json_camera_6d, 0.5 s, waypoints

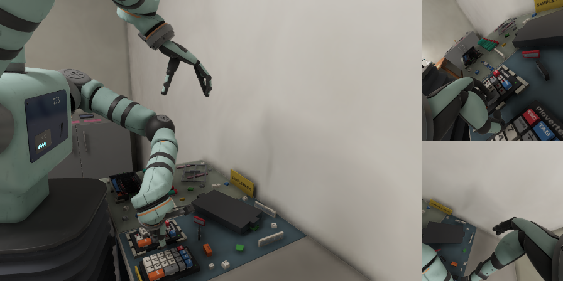R -61 -117 606, -2 95 30, 99 -1 12, 81, tips 13 -10 103, 18 89 104, 3 90 105. L -137 275 687, 14 94 31, 49 21 -85, 16, tips 14 -19 90, 15 -59 90, 5 -37 62. Base. Camera 1297, 2 -95 -30
{"right": {"position": [-0.061, -0.117, 0.606], "rotation": [-0.119, -0.301, 0.946, 0.993, -0.015, 0.120], "gripper": 0.081, "thumb": [0.013, -0.010, 0.103], "index": [0.018, 0.089, 0.104], "middle": [0.003, 0.090, 0.105]}, "left": {"position": [-0.137, 0.275, 0.687], "rotation": [0.863, -0.266, 0.430, 0.487, 0.208, -0.848], "gripper": 0.016, "thumb": [0.014, -0.019, 0.090], "index": [0.015, -0.059, 0.090], "middle": [0.005, -0.037, 0.062]}, "base": [0.000, 0.000, 0.000]}

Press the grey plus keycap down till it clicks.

{"right": {"position": [-0.061, -0.117, 0.606], "rotation": [-0.119, -0.301, 0.946, 0.993, -0.014, 0.121], "gripper": 0.081, "thumb": [0.013, -0.010, 0.103], "index": [0.018, 0.089, 0.104], "middle": [0.003, 0.090, 0.105]}, "left": {"position": [-0.137, 0.289, 0.691], "rotation": [0.861, -0.265, 0.434, 0.488, 0.190, -0.852], "gripper": 0.017, "thumb": [0.013, -0.019, 0.091], "index": [0.013, -0.061, 0.093], "middle": [0.005, -0.037, 0.062]}, "base": [0.000, 0.000, 0.000]}
